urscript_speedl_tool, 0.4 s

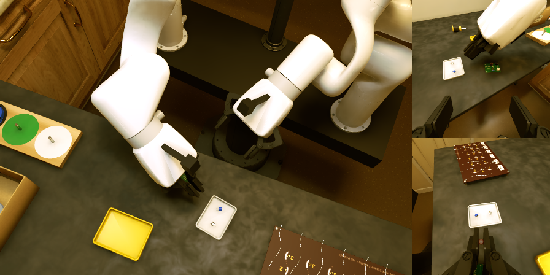R -18 740 250, 58 67 -46, -63 1 -78, 7. L 78 734 358, -64 54 -55, -64 2 77, 89. Camera 1712, 2 90 44, 100 -2 0

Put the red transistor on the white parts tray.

speedl(in_tool([0.037, 0.000, 0.070, -0.45, 0.00, 0.40]), a=5) # right
rq_move(255) # right
speedl(in_tool([-0.029, -0.040, -0.130, -0.14, -0.10, 0.08]), a=5) # left
rq_move(0) # left
